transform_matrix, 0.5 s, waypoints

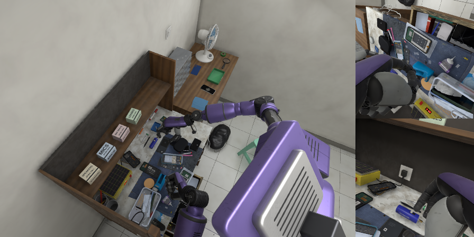R 702 -516 89, 16 43 -89, 95 17 25, 37, tips 26 38 209, 26 126 210, 11 77 130, -17 70 116, -37 69 104. L 507 -104 214, 72 40 -57, -6 86 51, 0, tips 58 -137 165, 50 -193 212, 9 -70 112, -17 -66 103, -39 -66 95. Camera 341 194 1552, 20 -53 -83, -90 -43 6
right matrix: -0.256 0.954 0.158 0.702 0.889 0.168 0.426 -0.516 0.379 0.250 -0.891 0.089; gripper: 0.037; thumb: 0.026 0.038 0.209; index: 0.026 0.126 0.210; middle: 0.011 0.077 0.130; ring: -0.017 0.070 0.116; little: -0.037 0.069 0.104
left matrix: -0.693 -0.063 0.718 0.507 0.334 0.855 0.396 -0.104 -0.639 0.515 -0.572 0.214; gripper: 0.000; thumb: 0.058 -0.137 0.165; index: 0.050 -0.193 0.212; middle: 0.009 -0.070 0.112; ring: -0.017 -0.066 0.103; little: -0.039 -0.066 0.095

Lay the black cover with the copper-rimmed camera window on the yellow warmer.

right matrix: -0.050 0.998 -0.048 0.699 0.838 0.068 0.541 -0.519 0.543 -0.013 -0.840 0.057; thumb: 0.025 0.037 0.208; index: 0.026 0.125 0.211; little: -0.037 0.069 0.103
left matrix: -0.697 -0.060 0.715 0.507 0.338 0.852 0.401 -0.103 -0.633 0.521 -0.573 0.214; thumb: 0.058 -0.137 0.166; index: 0.050 -0.192 0.212; middle: 0.009 -0.070 0.111; ring: -0.017 -0.066 0.102; little: -0.038 -0.065 0.096
